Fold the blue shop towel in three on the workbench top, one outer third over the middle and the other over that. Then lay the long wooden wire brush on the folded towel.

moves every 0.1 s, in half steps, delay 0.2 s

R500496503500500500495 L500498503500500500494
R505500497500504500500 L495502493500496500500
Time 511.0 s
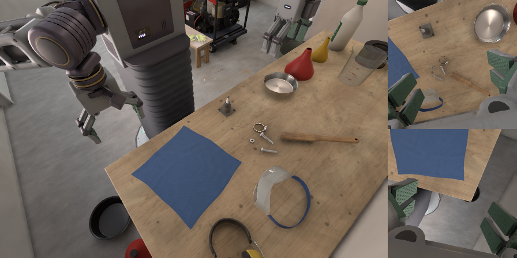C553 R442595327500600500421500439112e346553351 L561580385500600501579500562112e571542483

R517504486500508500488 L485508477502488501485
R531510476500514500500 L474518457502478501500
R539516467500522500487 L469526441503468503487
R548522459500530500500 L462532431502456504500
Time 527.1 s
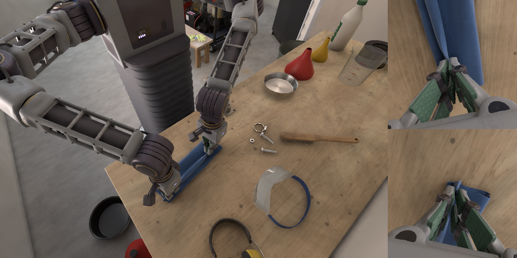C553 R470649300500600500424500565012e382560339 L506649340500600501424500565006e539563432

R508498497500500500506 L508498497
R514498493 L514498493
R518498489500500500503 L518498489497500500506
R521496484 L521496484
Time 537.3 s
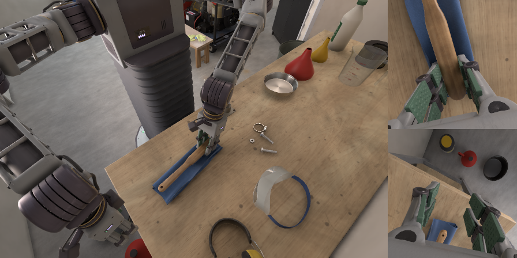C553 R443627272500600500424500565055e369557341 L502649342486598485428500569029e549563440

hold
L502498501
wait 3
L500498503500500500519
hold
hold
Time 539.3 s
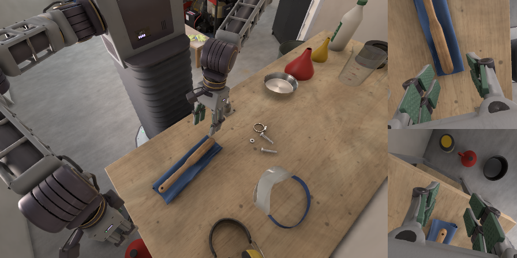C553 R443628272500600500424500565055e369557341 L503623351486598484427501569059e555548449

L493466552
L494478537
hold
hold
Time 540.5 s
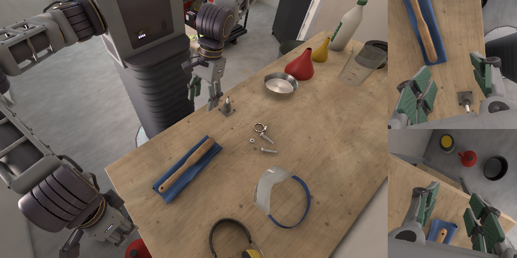C553 R443627272500600500424500565055e369557341 L501611364486598485428500569070e560542459

hold
hold
hold
hold
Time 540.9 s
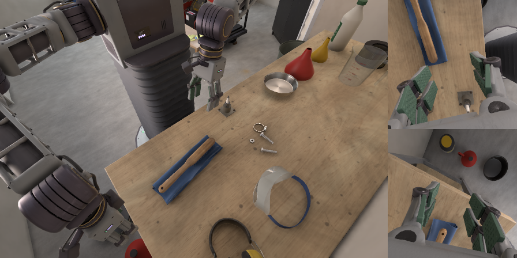C553 R443627272500600500424500565055e369557341 L501611364486598485428500569070e560542459

done
